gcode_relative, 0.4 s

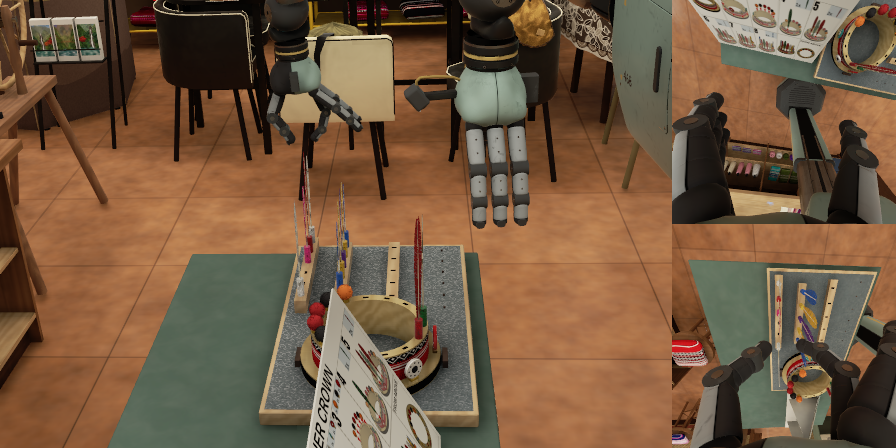R 606 -425 1087, -5 1 -100, -100 2 5, 27, tips 0 -23 145, 23 103 129, 0 22 146, -23 103 129. L 387 214 1258, 0 0 -100, 0 -100 0, 126, tips 0 76 145, 23 -74 147, 0 -74 147, -23 -74 147. Base. Camera 589 1218 1727, -2 -89 -45, -100 5 -5

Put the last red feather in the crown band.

T1 G91 G1 X2.8 Y-10.6 Z-11.7 A-0.5 B0.1 C-5.5 S27.9
T2 G91 G1 X0.1 Y-0.5 Z0.1
